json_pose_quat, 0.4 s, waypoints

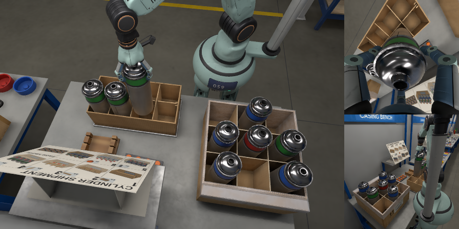R 291 -379 435, 0 0 -100, 96 26 0, 90, tips 0 -55 147, 46 26 147, -45 24 147. Base. Camera 792 -156 1083, -47 -7 -88, -16 99 0
{"arm": {"position": [0.291, -0.379, 0.435], "rotation": [0.001, -0.607, -0.795, 0.001], "gripper": 0.090, "thumb": [0.000, -0.055, 0.147], "index": [0.046, 0.026, 0.147], "middle": [-0.045, 0.024, 0.147]}, "base": [0.000, 0.000, 0.000]}

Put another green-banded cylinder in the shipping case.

{"arm": {"position": [0.294, -0.380, 0.430], "gripper": 0.075, "thumb": [0.000, -0.034, 0.145], "index": [0.014, 0.009, 0.139], "middle": [-0.013, 0.008, 0.138]}}
